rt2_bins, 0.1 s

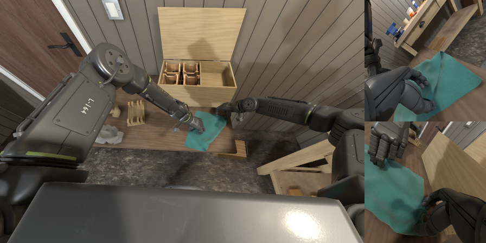R 546 -209 24, 0 1 -100, 62 78 0, 38, tips 13 14 104, 20 64 105, 5 65 105, -8 34 55, -18 33 50. L 443 -55 14, 10 -1 -99, 14 99 0, 34, tips 12 -16 104, 20 -63 105, 5 -63 105, -8 -34 55, -18 -33 50. Base. Head 3 57. Camera 124 2 613, 54 3 -84, 5 -100 0

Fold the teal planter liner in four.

0 128 128 128 128 128 128 139 128 130 128 128 126 128 128 126 128 128 128 128 128 128 128 128 128 128 128 128 128 151 128 127 128 128 130 128 128 130 128 128 128 128 128 128 128 128 128 128 128 128
